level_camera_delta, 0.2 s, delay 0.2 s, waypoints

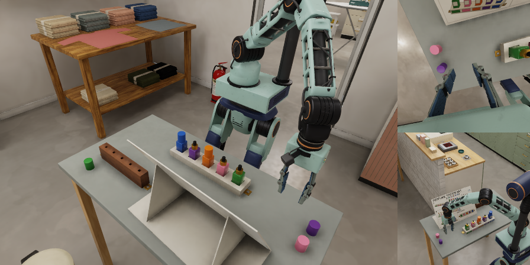R 294 584 525, 0 100 1, -77 -1 64, 53. Base. Camera 701, 1 58 81, 100 -2 0

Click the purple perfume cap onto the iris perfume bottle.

R559523448499500499500 B499500500
